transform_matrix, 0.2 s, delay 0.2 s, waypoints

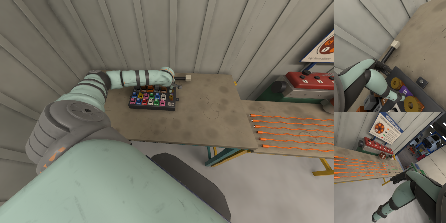R 359 -470 398, 0 0 -100, 91 -42 0, 81, tips 13 -10 103, 18 89 104, 3 90 105. L 514 332 70, 0 0 -100, -93 -37 0, 61, tips 15 -2 105, 18 -76 106, 4 -76 105. Base. Camera 70 43 599, 45 33 -83, 57 -82 -2
right matrix: 0.423 0.906 -0.001 0.359 0.906 -0.423 -0.001 -0.470 -0.001 0.000 -1.000 0.398; gripper: 0.081; thumb: 0.013 -0.010 0.103; index: 0.018 0.089 0.104; middle: 0.003 0.090 0.105
left matrix: 0.372 -0.928 -0.004 0.514 -0.928 -0.372 -0.001 0.332 -0.001 0.004 -1.000 0.070; gripper: 0.061; thumb: 0.015 -0.002 0.105; index: 0.018 -0.076 0.106; middle: 0.004 -0.076 0.105
base: 0.000 0.000 0.000

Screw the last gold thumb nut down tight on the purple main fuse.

right matrix: 0.422 0.906 0.007 0.356 0.906 -0.423 0.000 -0.472 0.002 0.006 -1.000 0.398
left matrix: 0.368 -0.930 0.001 0.509 -0.930 -0.368 0.001 0.329 -0.001 -0.002 -1.000 0.068; gripper: 0.078; thumb: 0.017 0.014 0.100; index: 0.018 -0.076 0.105
